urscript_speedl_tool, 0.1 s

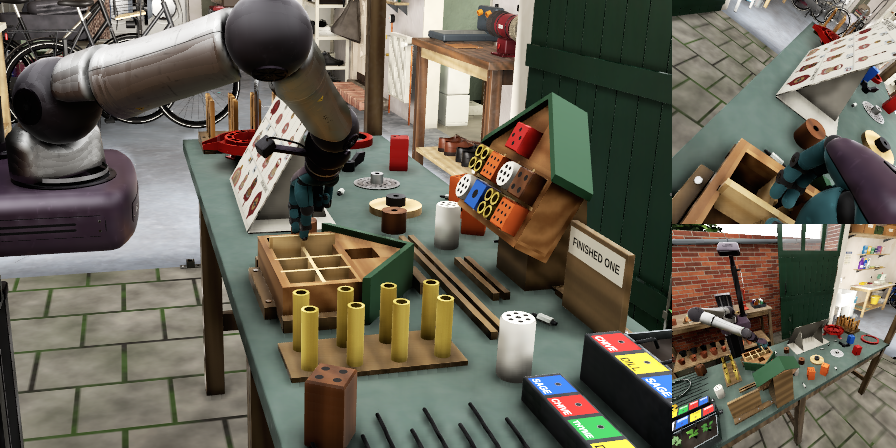R -51 462 1393, -5 100 2, -24 -3 97, 15, tips 15 32 124, 23 62 125, 7 62 125, -9 40 61, -21 38 57. Base. Camera 561, 1 31 95, 100 -2 0

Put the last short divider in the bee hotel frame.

speedl(in_tool([0.005, -0.001, -0.002, 0.05, -0.04, -0.01]), a=5)
rq_move(218)
set_thumb([0.000, 0.000, 0.000])
set_index([0.000, 0.000, 0.000])
set_middle([0.000, 0.000, 0.000])
set_ring([0.000, 0.000, 0.000])
set_little([0.000, 0.000, 0.000])
set_base([0.000, 0.000, 0.00])
